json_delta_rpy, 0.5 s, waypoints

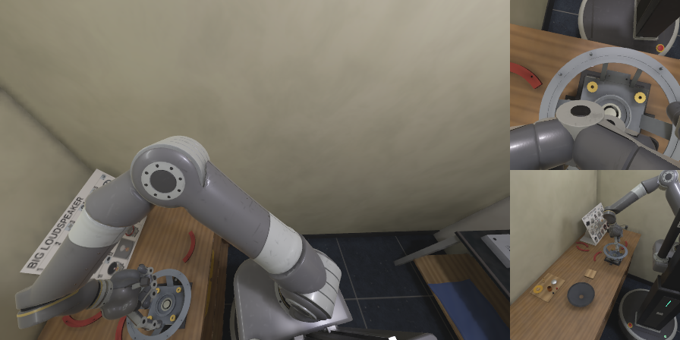R 153 437 167, 5 -39 -92, -100 0 -5, 34, tips 0 29 122, 30 -53 60, 0 86 178, -30 -54 58. Base. Camera 16 141 865, 64 -13 -75, -20 -98 0

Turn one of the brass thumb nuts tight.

{"arm": {"position": {"x": -0.8, "y": -3.7, "z": -40.4}, "thumb": {"thumb_x": 0.0, "thumb_y": 0.1, "thumb_z": 1.6}, "index": {"index_x": 0.0, "index_y": 1.1, "index_z": -0.2}, "middle": {"middle_x": 0.0, "middle_y": 0.3, "middle_z": -0.1}, "ring": {"ring_x": 0.0, "ring_y": 0.8, "ring_z": -0.4}}, "base": {"forward": 0.1, "left": 0.0, "turn_left": 0.0}}
